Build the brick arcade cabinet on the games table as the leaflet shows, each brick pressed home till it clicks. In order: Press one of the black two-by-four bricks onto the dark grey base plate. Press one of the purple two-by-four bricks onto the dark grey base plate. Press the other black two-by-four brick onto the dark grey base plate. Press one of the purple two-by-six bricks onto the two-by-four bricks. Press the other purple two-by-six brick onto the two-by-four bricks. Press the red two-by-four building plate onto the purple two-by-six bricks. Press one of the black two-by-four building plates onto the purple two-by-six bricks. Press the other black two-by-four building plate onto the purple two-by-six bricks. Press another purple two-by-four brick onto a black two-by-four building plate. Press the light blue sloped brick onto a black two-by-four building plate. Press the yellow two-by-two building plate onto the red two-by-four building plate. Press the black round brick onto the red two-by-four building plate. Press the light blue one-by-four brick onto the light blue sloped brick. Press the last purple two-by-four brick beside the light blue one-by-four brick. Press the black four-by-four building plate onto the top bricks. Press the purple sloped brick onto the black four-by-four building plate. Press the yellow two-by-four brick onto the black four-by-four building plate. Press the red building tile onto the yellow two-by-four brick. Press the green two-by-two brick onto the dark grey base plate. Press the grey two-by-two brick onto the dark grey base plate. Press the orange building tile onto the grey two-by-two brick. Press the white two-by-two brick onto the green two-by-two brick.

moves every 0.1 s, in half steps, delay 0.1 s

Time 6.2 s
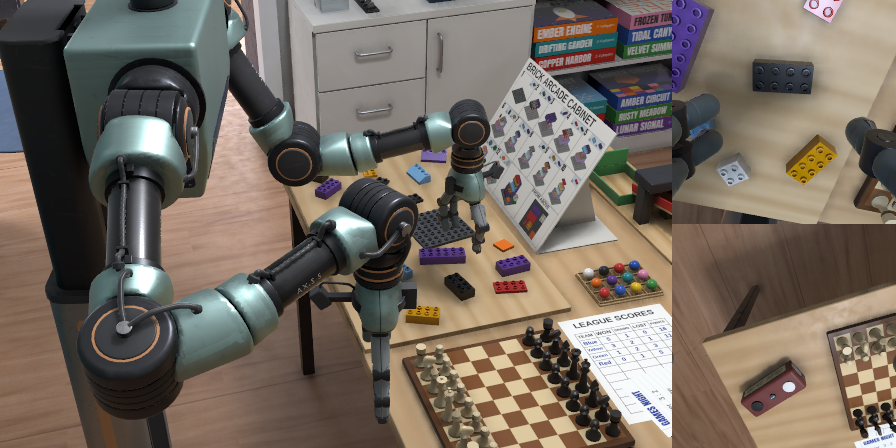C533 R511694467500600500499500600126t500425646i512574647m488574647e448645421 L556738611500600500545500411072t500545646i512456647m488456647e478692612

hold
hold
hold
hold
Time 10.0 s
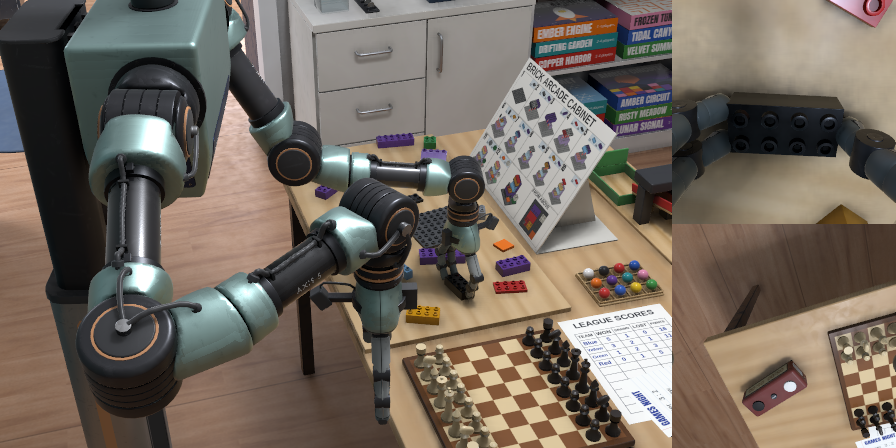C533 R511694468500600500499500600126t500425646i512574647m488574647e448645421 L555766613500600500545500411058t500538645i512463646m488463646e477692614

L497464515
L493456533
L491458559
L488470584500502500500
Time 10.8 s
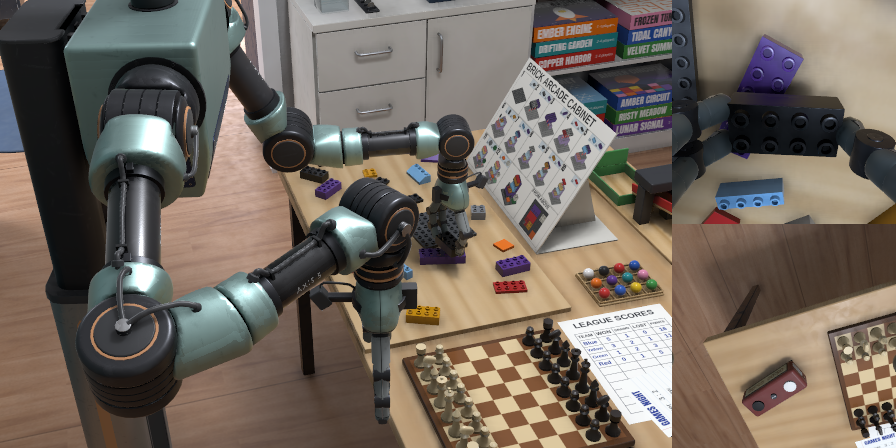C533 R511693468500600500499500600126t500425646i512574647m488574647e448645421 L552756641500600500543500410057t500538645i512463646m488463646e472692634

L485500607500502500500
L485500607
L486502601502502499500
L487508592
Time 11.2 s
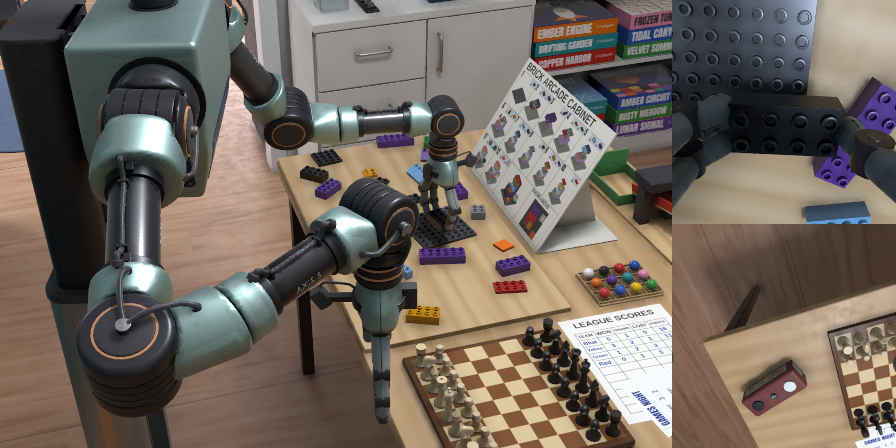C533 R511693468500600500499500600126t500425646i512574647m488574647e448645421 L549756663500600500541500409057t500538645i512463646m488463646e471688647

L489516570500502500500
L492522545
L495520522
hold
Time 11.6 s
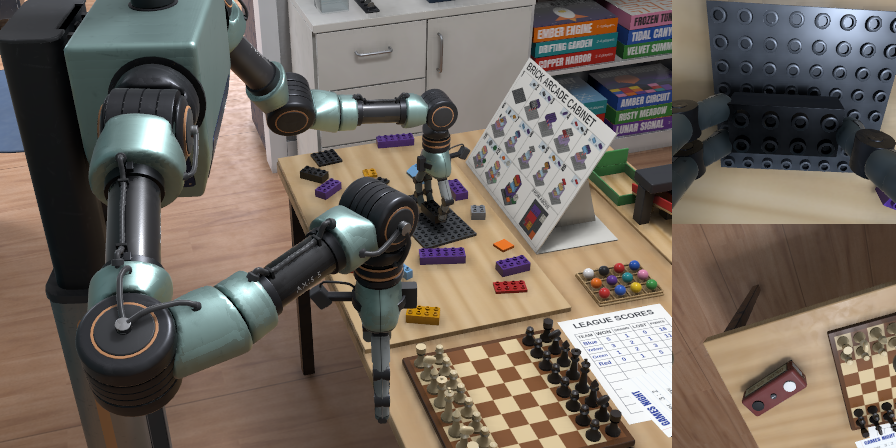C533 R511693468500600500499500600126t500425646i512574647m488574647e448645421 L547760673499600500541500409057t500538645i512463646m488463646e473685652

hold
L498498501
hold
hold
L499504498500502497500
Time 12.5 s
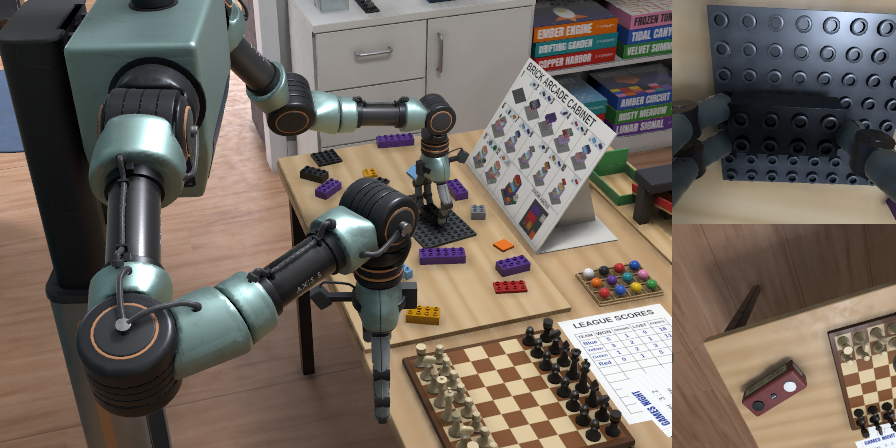C533 R511693468500600500499500600126t500425646i512574647m488574647e448645421 L547763674501600501540501408057t500538645i512463646m488463646e473685651

L499508498
L497510500
L498516501
L496526501
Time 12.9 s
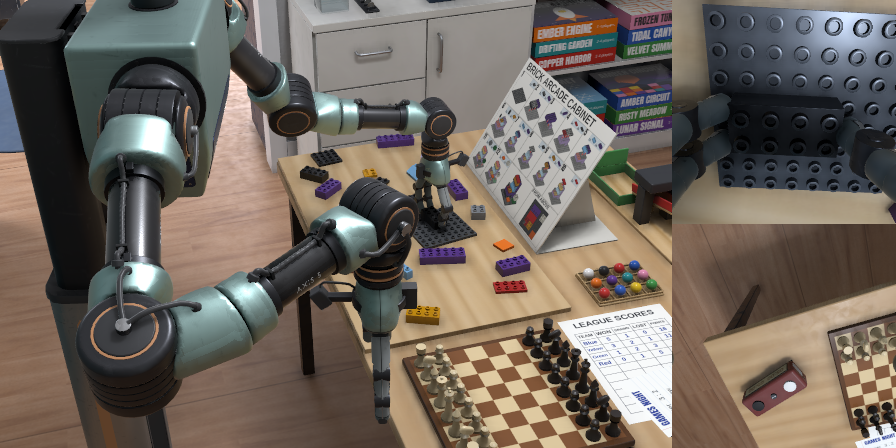C533 R511693468500600500499500600126t500425646i512574647m488574647e448645421 L547764674501600501540501408057t500538645i512463646m488463646e474685651

L496532501
L496532501
L497526502
L497514502
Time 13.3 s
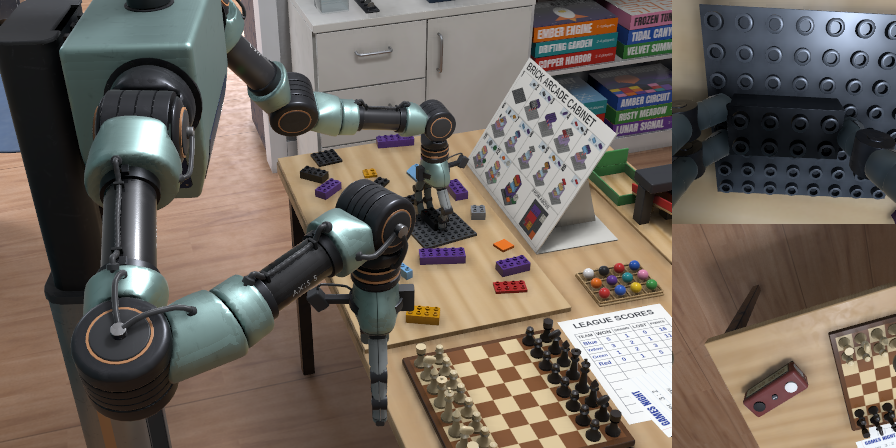C533 R510694467500600500499500600126t500425646i512574647m488574647e448646422 L547765674502600502540501408057t500538645i512463646m488463646e475685650

L496500501
L496498501
hold
hold
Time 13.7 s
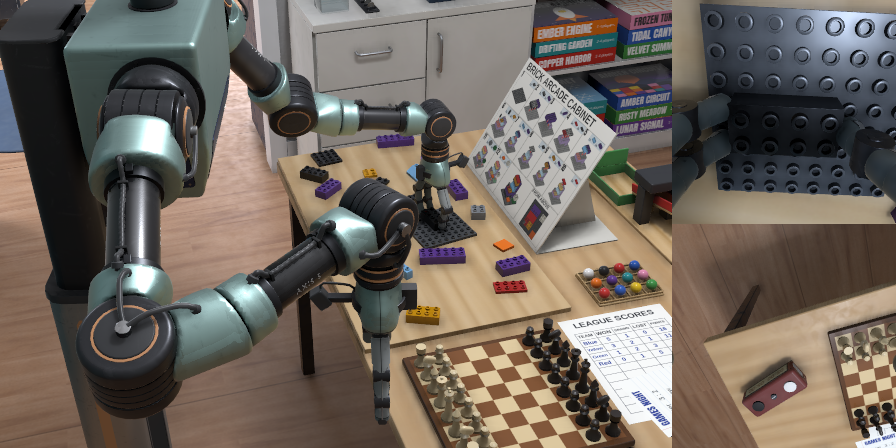C533 R511694468500600500499500600126t500425646i512574647m488574647e448646421 L547765674501600501540501408057t500538645i512463646m488463646e473686651

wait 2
L498500501
Lt500486498i500511499m500511499
L498498501t500499500i500500501m500500501
L498496501t500501500i500499500m500499500
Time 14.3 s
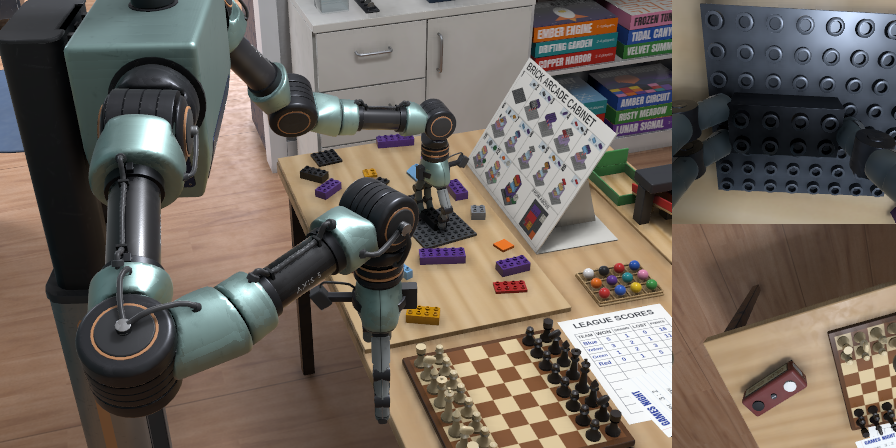C533 R511693468500600500499500600126t500425646i512574647m488574647e448645421 L547765674501600501540501408058t500538645i512463647m488463647e473685651

L498496501t500503500i500498500m500498500
L498488501t500503500i500497500m500497500
L497476500t500506500i500494500m500494500
L489464506500504500500t500504500
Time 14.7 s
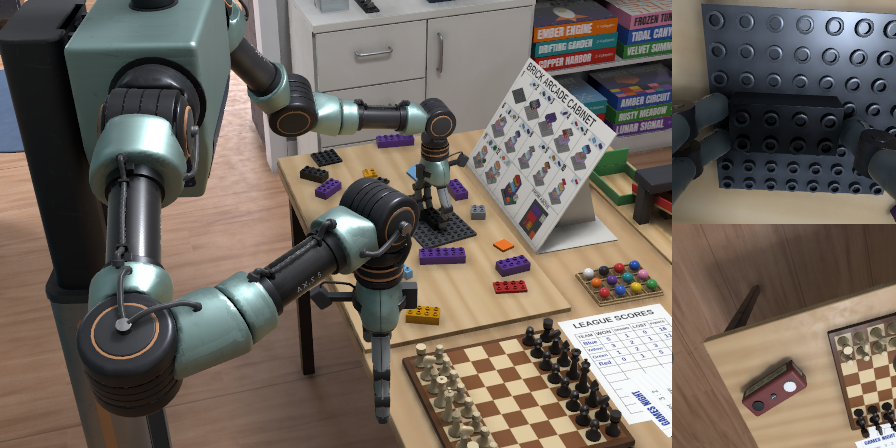C533 R511693468500600500499500600126t500425646i512574647m488574647e448645421 L547763674501600501540501409065t500542645i512460647m488460647e472686651

L476454514500510500500
L457458529498520501500
L439472539498528501500
L429486546498534501500
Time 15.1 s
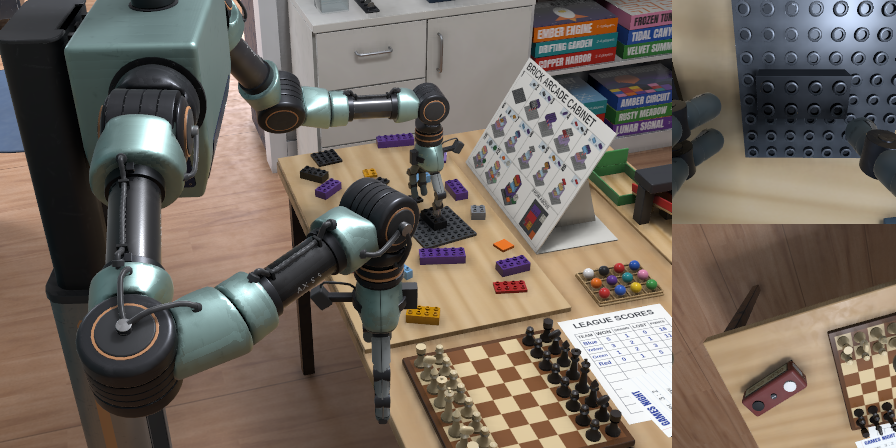C533 R511693468500600500499500600126t500425646i512574647m488574647e448645421 L541755678501600501531501405072t500545645i512456647m488456647e462685659

L429496546498536501500
L429502546499536498500
L427506546499538498500
L425506547498538501500
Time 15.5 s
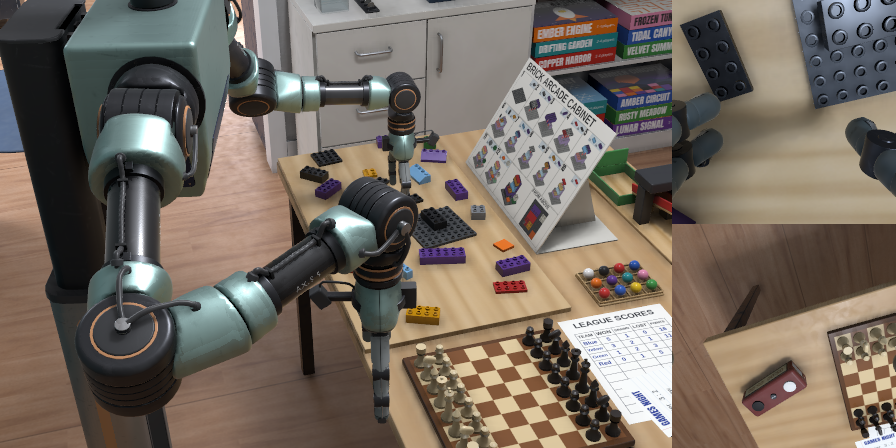C533 R511693468500600500499500600126t500425646i512574647m488574647e448645421 L526755688501600501505501400072t500545645i512456647m488456647e448680671

L428504547498536501500
L428504547500536500500
L426506549500536500500
L426506549500536500500
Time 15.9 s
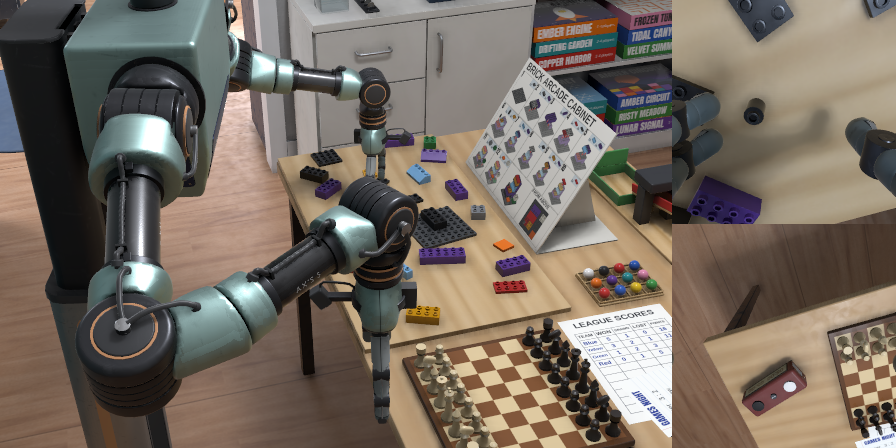C533 R511693468500600500499500600126t500425646i512574647m488574647e448645421 L511756697501600500478500402072t500545645i512456647m488456647e437670680

L426504549498536501500
L428504545498536501500
L433504544500534500500
L440504537500530500500
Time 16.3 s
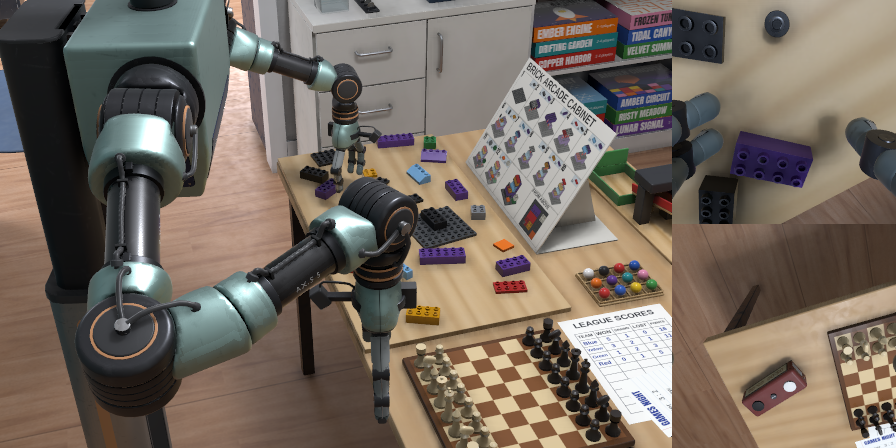C533 R511693468500600500499500600126t500425646i512574647m488574647e448645421 L496758707500600499453500412072t500545645i512456647m488456647e430658687

L454502529500522500500
L471500518500514500500
L487500506
hold
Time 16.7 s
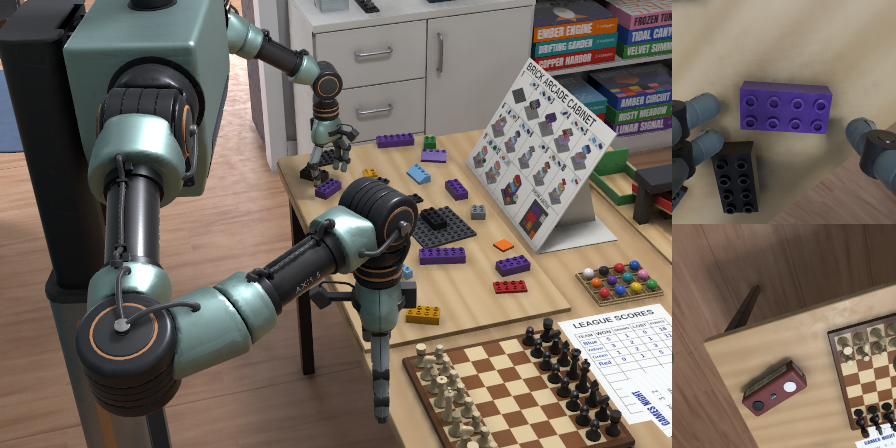C533 R511693468500600500499500600126t500425646i512574647m488574647e448646421 L488758713500600500441500419072t500545645i512456647m488456647e428653690

L499498498
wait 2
L497498500
hold
L498498497
hold
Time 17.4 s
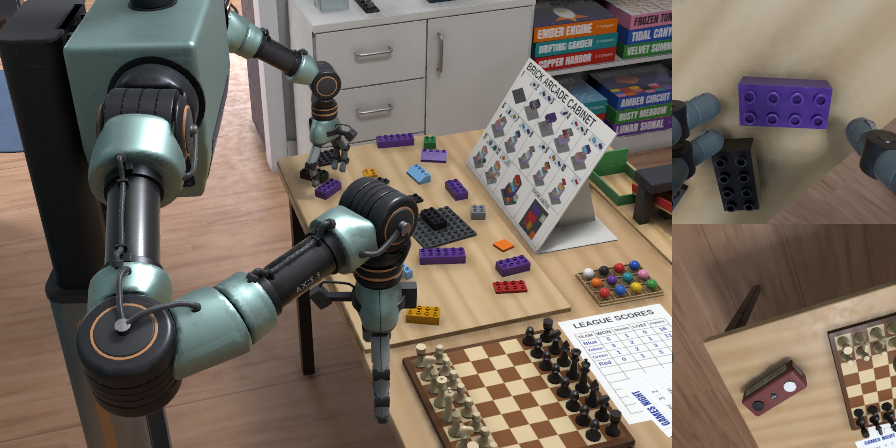C533 R511693468500600500499500600126t500425646i512574647m488574647e448646421 L488759712500600500441500419072t500545645i512456647m488456647e428653690

hold
hold
L498518501
L498536501
L499540498
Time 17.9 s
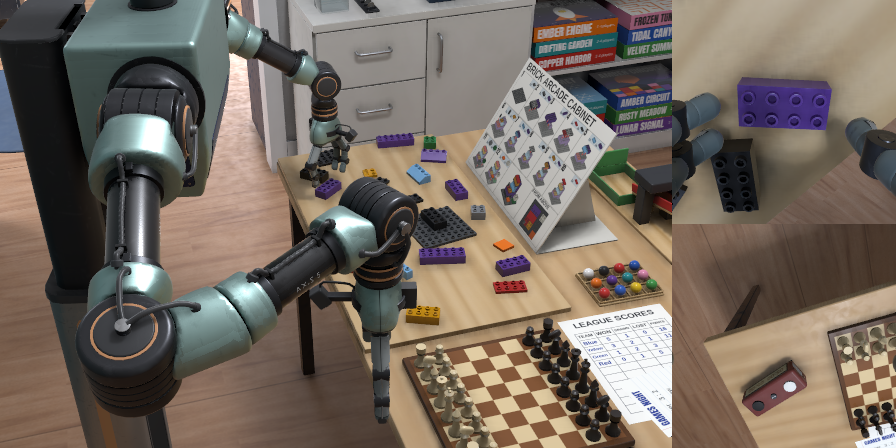C533 R511693468500600500499500600126t500425646i512574647m488574647e448646421 L488761712500600499441500419072t500545645i512456647m488456647e428658687

L499528498
L499514498
hold
hold
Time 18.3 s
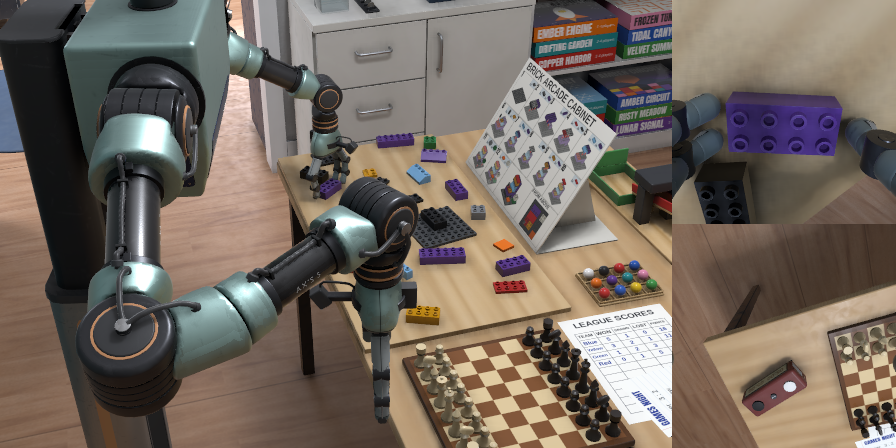C533 R511693468500600500499500600126t500425646i512574647m488574647e448646421 L488766712500600500441500419072t500545645i512456647m488456647e429663684

L497500500
hold
Lt500496500i500504500m500504500
Lt500495500i500505500m500505500
Lt500495500
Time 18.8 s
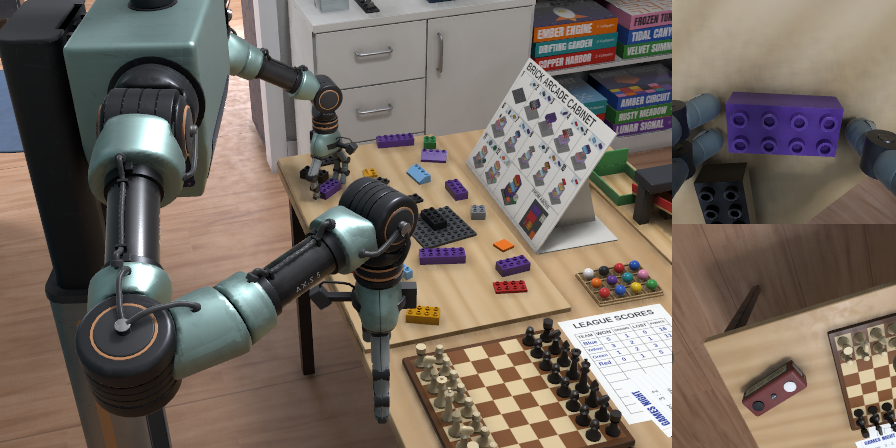C533 R511693468500600500499500600126t500425646i512574647m488574647e448646421 L488767712500600500441500419069t500544645i512457647m488457647e429663684

Lt500495500i500505500m500505500
Lt500495500i500505500m500505500
Lt500499500i500505500m500505500
Lt500495499i500503499m500503499
Lt500485497i500510498m500510498
Lt500475494i500517497m500517497
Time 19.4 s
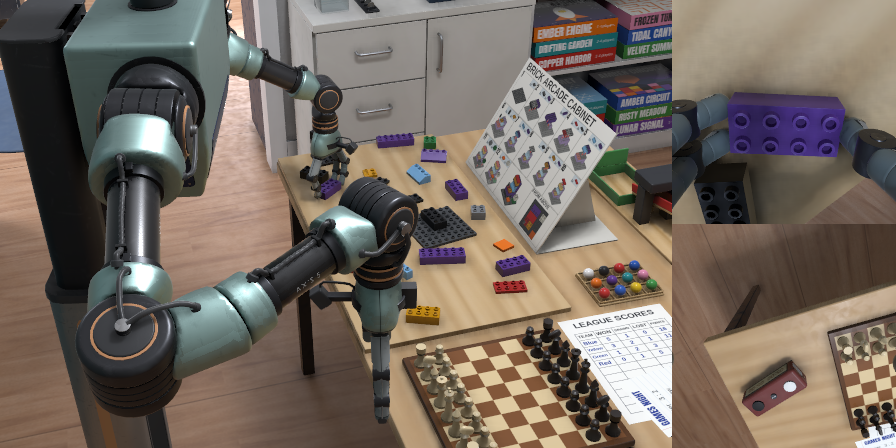C533 R511693468500600500499500600126t500425646i512574647m488574647e448646421 L488767712500600500441500419059t500538645i512462646m488462646e429663684

Lt500473493i500519496m500519496
L499494498t500473493i500521496m500521496
L500482500
L503470498
L518458488500492500500
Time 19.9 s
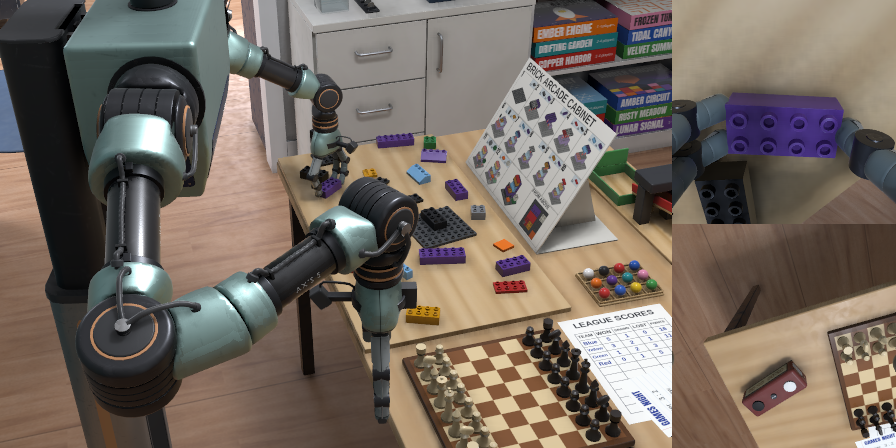C533 R511693468500600500499500600126t500425646i512574647m488574647e448646421 L488764712500600500441500419057t500537645i512463646m488463646e428660686

L537454478500482500500
L559460468500472500500
L571472461500466500500
L579484455500462500500
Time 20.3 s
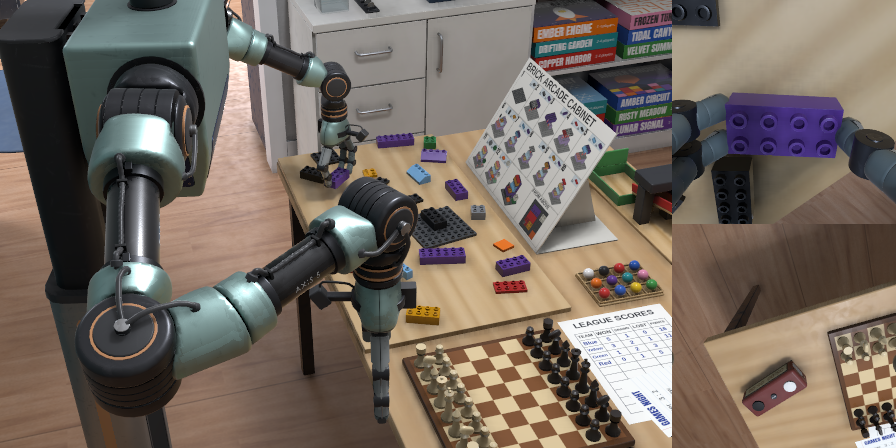C533 R511693468500600500499500600126t500425646i512574647m488574647e448646421 L498757707500600500454500411057t500537645i512463646m488463646e432661686

L582490455500462500500
L582494455500462500500
L582494455500462500500
L579494455500464500500
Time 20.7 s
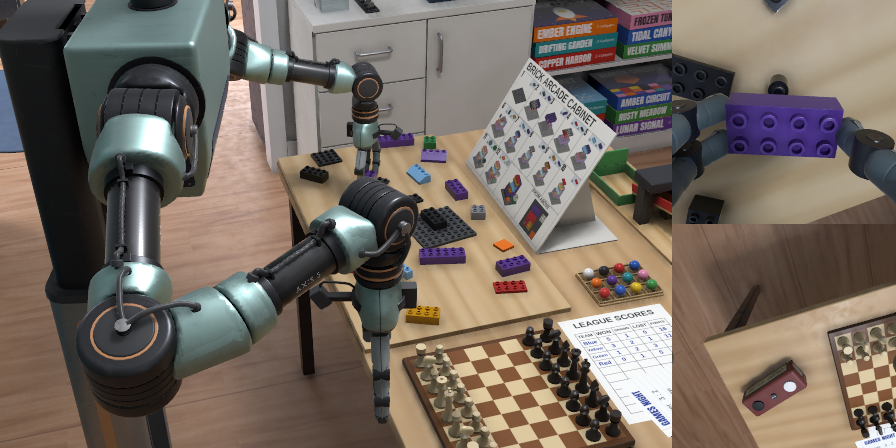C533 R511693468500600500499500600126t500425646i512574647m488574647e448645421 L515755698500600499480499402057t500537645i512463646m488463646e443674677

L581494453502464499500
L579494455502464499500
L580494456500462500500
L580496456500462500500
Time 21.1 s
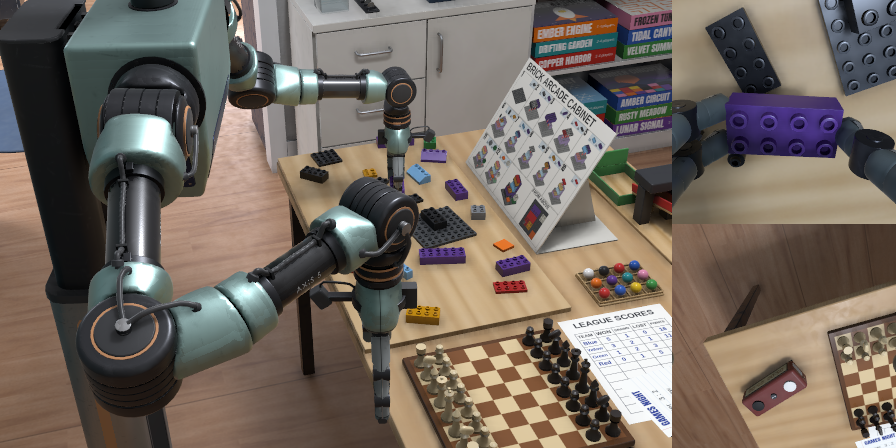C533 R511693468500600500499500600126t500425646i512574647m488574647e448645421 L532754689500600500507500400057t500537645i512463646m488463646e459682665

L580498456502462499500
L576502457502464499500
L567508462502468499500
L547516473500480500500
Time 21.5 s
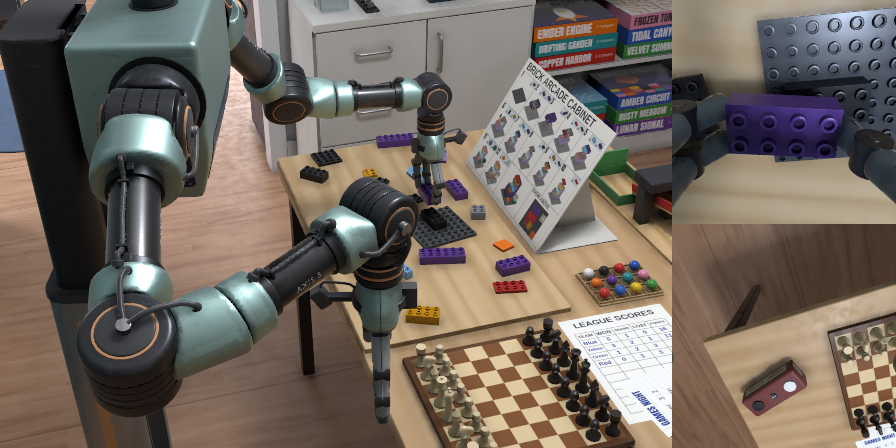C533 R511693468500600500499500600126t500425646i512574647m488574647e448645421 L549754680500600500533500406057t500537645i512463646m488463646e476682655

L530520483500490500500
L512514493
hold
hold
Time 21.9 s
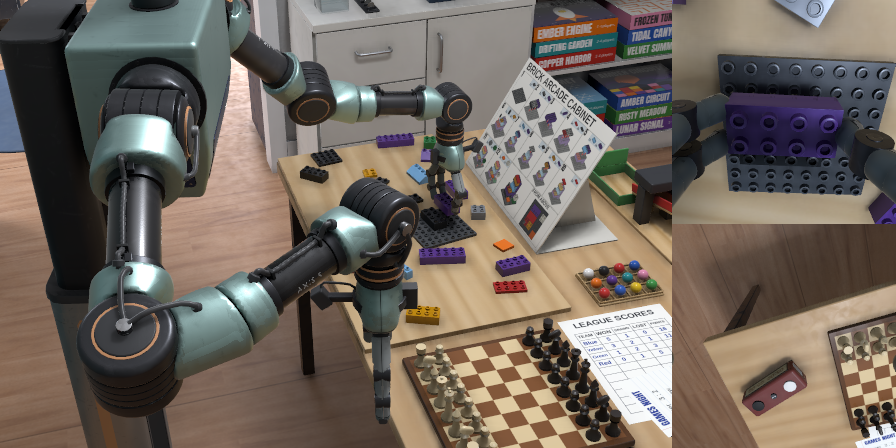C533 R511693468500600500499500600126t500425646i512574647m488574647e448645421 L555758677499600500540500408057t500537645i512463646m488463646e482680651

hold
hold
R497498500
L498498501
